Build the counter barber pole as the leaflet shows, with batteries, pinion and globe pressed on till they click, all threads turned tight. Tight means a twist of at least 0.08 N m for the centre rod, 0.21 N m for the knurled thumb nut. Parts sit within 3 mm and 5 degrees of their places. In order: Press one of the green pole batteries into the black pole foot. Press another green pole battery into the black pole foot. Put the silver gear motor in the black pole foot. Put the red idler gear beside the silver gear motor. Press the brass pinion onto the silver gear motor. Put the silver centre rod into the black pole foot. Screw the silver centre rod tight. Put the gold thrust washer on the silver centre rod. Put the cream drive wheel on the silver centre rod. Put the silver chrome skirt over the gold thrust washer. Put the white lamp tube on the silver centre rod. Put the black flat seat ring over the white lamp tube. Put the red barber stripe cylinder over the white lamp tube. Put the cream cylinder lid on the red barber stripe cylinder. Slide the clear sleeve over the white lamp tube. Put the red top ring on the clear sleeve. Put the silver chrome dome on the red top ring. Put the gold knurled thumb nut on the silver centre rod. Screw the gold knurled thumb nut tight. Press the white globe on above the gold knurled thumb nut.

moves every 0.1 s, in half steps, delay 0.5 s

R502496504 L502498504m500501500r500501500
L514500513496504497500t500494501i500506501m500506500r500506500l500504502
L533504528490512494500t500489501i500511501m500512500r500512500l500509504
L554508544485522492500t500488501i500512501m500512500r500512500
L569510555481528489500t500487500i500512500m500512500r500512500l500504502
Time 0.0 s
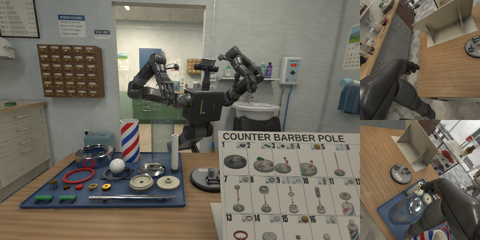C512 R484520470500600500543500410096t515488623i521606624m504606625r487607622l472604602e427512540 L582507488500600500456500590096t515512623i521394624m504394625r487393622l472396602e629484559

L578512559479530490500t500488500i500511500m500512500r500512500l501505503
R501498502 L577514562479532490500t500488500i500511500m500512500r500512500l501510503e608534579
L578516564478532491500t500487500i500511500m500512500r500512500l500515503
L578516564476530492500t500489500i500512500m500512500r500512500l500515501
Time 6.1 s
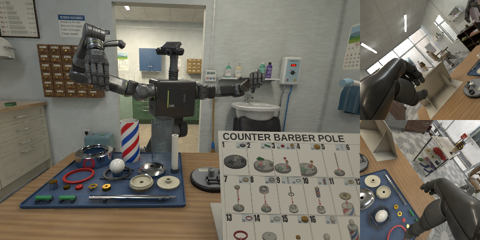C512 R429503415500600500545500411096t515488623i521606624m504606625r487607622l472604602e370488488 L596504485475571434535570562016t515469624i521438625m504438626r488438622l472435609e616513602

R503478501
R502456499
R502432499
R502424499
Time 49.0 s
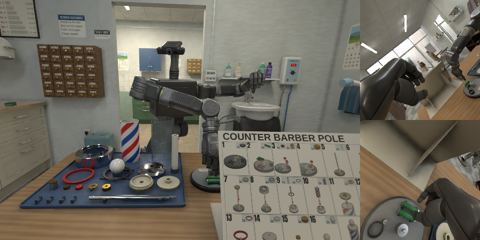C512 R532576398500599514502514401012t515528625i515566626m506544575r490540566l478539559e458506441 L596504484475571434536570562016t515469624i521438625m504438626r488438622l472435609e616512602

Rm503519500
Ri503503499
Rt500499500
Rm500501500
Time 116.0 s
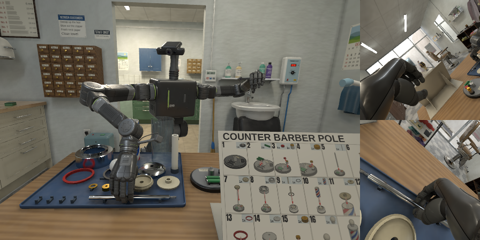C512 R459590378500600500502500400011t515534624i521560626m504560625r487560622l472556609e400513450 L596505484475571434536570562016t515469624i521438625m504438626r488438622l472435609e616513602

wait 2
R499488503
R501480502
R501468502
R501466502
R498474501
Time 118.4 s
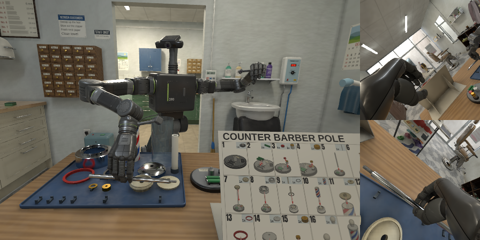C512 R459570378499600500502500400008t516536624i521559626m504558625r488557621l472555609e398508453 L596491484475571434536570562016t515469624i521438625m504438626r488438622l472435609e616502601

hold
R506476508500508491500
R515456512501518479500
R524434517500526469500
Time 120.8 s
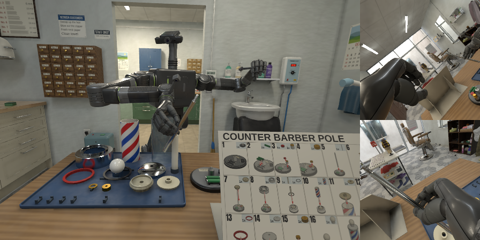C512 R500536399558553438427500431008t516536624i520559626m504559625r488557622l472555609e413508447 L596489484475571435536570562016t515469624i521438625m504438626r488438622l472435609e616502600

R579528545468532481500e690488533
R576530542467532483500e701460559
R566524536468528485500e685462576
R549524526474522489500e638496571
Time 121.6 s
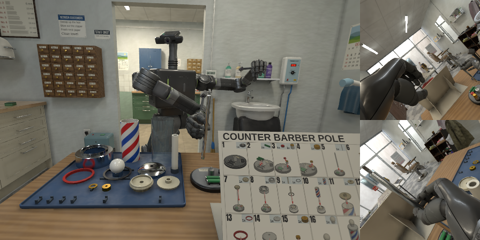C512 R526541411537511408407499462008t516536624i520559626m504559625r488557622l472555609e476495451 L596489484475571435536569563016t515469624i521438625m504438626r488438622l472435609e616502600

hold
R499498503
L498498501
R496498502t499522491i500484494r500499500
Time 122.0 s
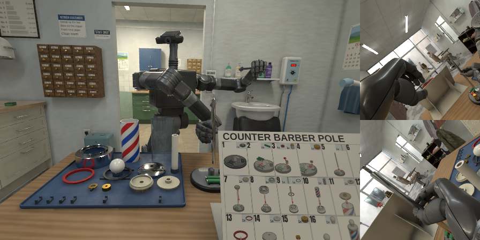C512 R532545414529499404404500471008t516536624i520559626m504559625r488557622l472555609e486498458 L596489484475571434536570562016t515469624i521438625m504438626r488438622l472435609e616502600

hold
hold
hold
R496498502i498486494m501492497r500496499
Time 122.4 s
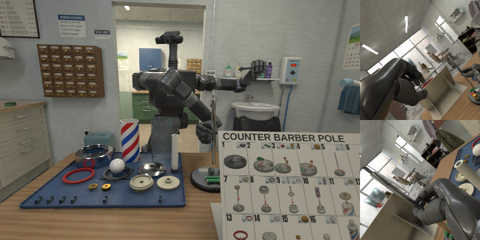C512 R532545414529500404404500471008t516536624i520559626m504559625r488557622l472555609e486498458 L596489484475571434536570562016t515469624i521438625m504438626r488438622l472435609e616503600

R497502504501500502500
R498506505500500504500
R498510505501500506500
R498510505
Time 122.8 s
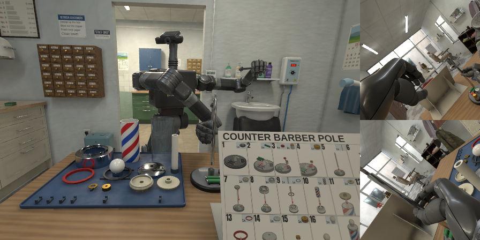C512 R531545414529500404404500471008t515536624i522558626m504559625r487559622l472555609e486498458 L596489484475571434536570562016t515469624i521438625m504438626r488438622l472435609e616503600

R497510504
R498510501
R497510499
R498508501
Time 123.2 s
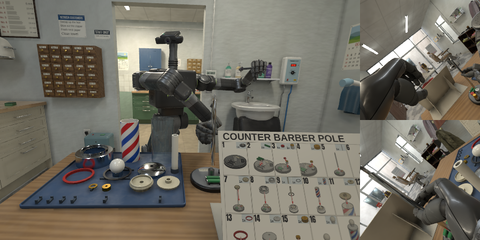C512 R532546414529501404404498471008t515536624i521559625m505559626r487558622l472555609e487499458 L596489484475571434536570562016t515469624i521438625m504438626r488438622l472435609e616503600

R498498501500500500500
hold
R497498499
R496498500
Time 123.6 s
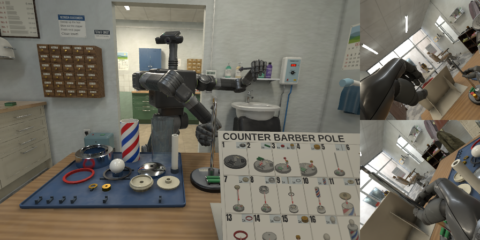C512 R532548415529501404404497471008t515536624i521559625m505559626r487558622l472555609e487500458 L596489484475571434536570562016t515469624i521438625m504438626r488438622l472435609e616503600

hold
hold
R498492501
R498486501
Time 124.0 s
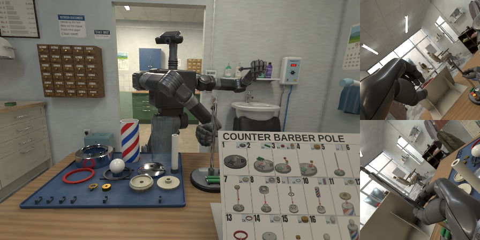C512 R532548415529501404404497471008t515536624i521559625m505559626r487558622l472555609e487500458 L596489484475571434536570562016t515469624i521438625m504438626r488438622l472435609e616503600

R498486501500500500500
Rt501522491i499485494r501496499
hold
hold
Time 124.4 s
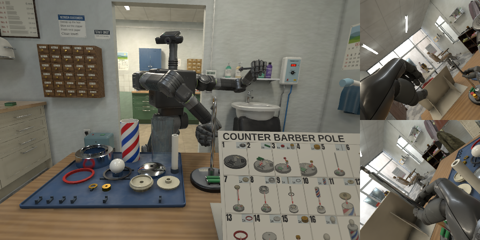C512 R531548415529501404404497471008t515536624i521559625m505559626r487558622l472555609e487500458 L596489484475571434536570562016t515469624i521438625m504438626r488438622l472435609e616503600

hold
hold
R497500499497500504500
R499504498496500506500
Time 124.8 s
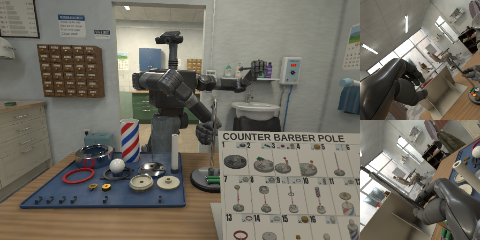C512 R532546415529501404404497471008t515536624i520559625m505559626r487557622l472555609e487499458 L596489484475571434536570562016t515469624i521438625m504438626r488438622l472435609e616503600

R499508498496500506500
R498508501
R496510502
R496510502
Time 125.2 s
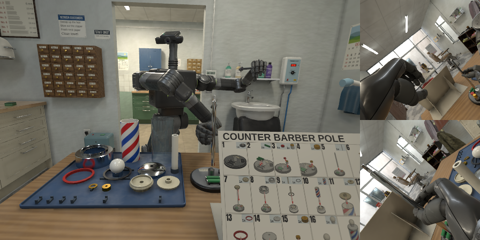C512 R532546415529501404404496471008t515535624i520559625m505558626r488557622l472555609e487499458 L596489484475571434536570562016t515469624i521438625m504438626r488438622l472435609e616503600

R498498501500500500500
R497496499
R497496499
hold
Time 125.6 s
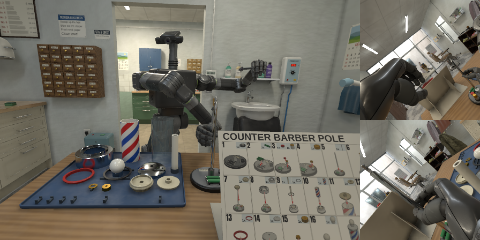C512 R532548414529500404405493471008t516535624i520559625m505558626r488557622l472555609e488501459 L596489484475571434536570562016t515469624i521438625m504438626r488438622l472435609e616503600

hold
R496498502
hold
R496494502502500499500
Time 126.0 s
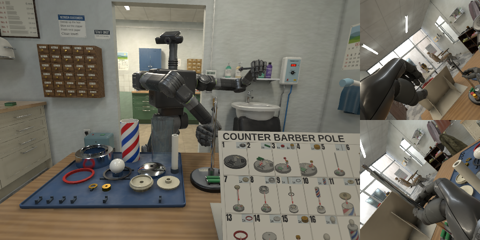C512 R532548414529500404405493471008t516535624i520559625m505558626r488557622l472555609e488500459 L596489484475571434536570562016t515469624i521438625m504438626r488438622l472435609e616503600

R497490499e504486503
R497488499
R498490501
hold
hold
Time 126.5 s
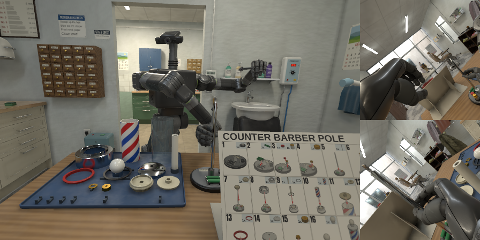C512 R532548415529501404405493471008t516535624i520559625m505558625r488557622l472555609e488500459 L596489484475571434536570562016t515469624i521438625m504438626r488438622l472435609e616503600

hold
hold
hold
hold
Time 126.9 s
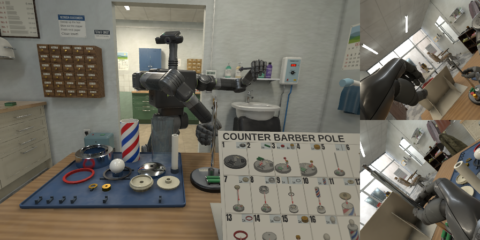C512 R532547414529501404405493471008t516535624i520559625m505558625r488557622l472555609e488498459 L596489484475571434536570562016t515469624i521438625m504438626r488438622l472435609e616503600

R496496500
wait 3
R498502501497500504500
R498508501
R501508502497500504500
hold
R499498503
R495498503
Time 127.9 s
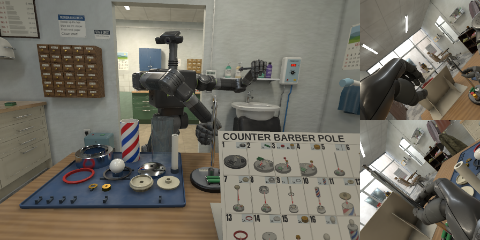C512 R532547414529500404405492471008t516535624i520559625m505558625r488557622l472555609e488498459 L596489484475571434536570562016t515469624i521438625m504438626r488438622l472435609e616502600

R494498501
R495498498
R498498496
hold
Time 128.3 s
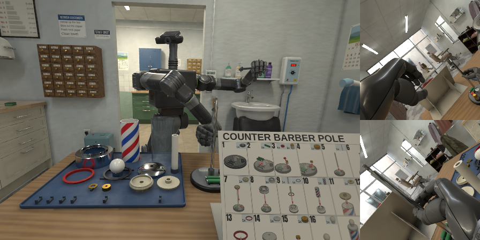C512 R532548414529500404405491471008t516535624i520559625m505558625r488557622l472555609e489500460 L596489484475571434536570562016t515469624i521438625m504438626r488438622l472435609e616502600

R501498502
hold
R497500504
R495500503
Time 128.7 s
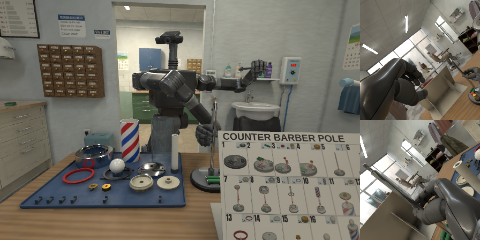C512 R532548414529500404405491471008t516535624i520559625m505558625r488556622l472555609e489500460 L596489484475571434536570562016t515469624i521438625m504438626r488438622l472435609e616502600

R494500501
R495500498
R498500496
hold
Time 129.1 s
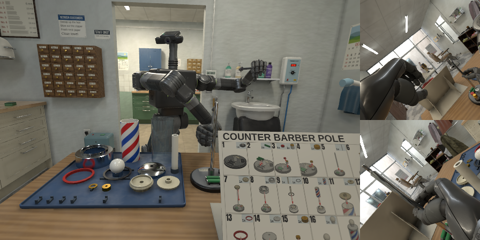C512 R532548414529500404405491471008t516535624i520559625m505558625r488556622l472555609e489500460 L596489484475571434536570562016t515469624i521438625m504438626r488438622l472435609e616502600

R501500502
hold
R497500504
R495502503
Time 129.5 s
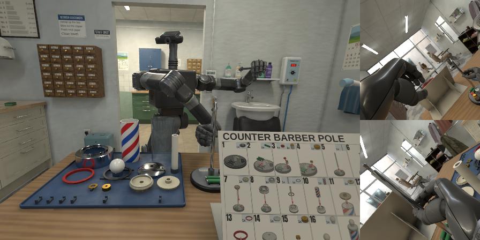C512 R532548414529500404405491471008t516535624i520559625m505558625r488556622l472555609e489500460 L596489484475571434536570562016t515469624i521438625m504438626r488438622l472435609e616502600

Rt499522491i500486495m499493496r500496499
R495502498
R497502499
R499502498
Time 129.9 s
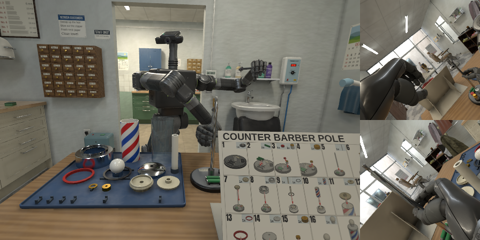C512 R532548414529500404405491471008t516535624i520559625m505558625r488556622l472555609e489500460 L596489484475571434536570562016t515469624i521438625m504438626r488438622l472435609e616503600

hold
Rm501494497
hold
hold
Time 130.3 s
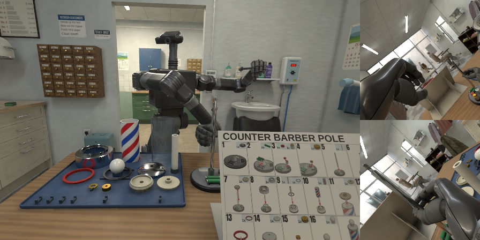C512 R531548414529500404405491471008t516535624i521559626m503558625r487556622l472555609e489500460 L596489484475571434536570562016t515469624i521438625m504438626r488438622l472435609e616502600

R498504501
R498508501
R498510501
hold
R497498499500500500500
Rt497522491r501496498
hold
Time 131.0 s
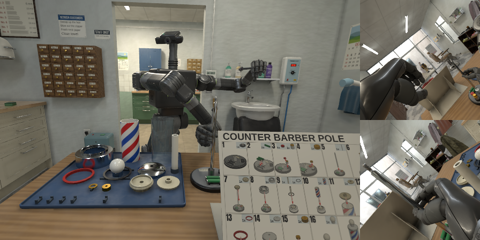C512 R532548414529499404405491471008t516536624i521559626m504558625r487556622l472555609e489500460 L596489484475571434536570562016t515469624i521438625m504438626r488438622l472435609e616502600

R498500501
hold
hold
R498494501502500499500
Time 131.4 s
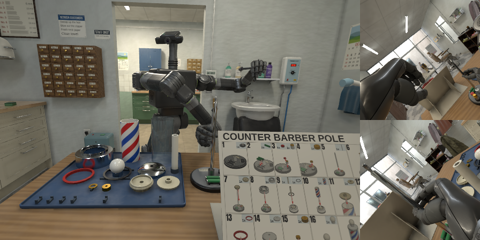C512 R532548414529499404405491471008t516535624i521559626m504558625r487556622l472555609e489500460 L596489484475571434536570562016t515469624i521438625m504438626r488438622l472435609e616503600

R498490501
R498488501
R496490502500500500500
R496494502
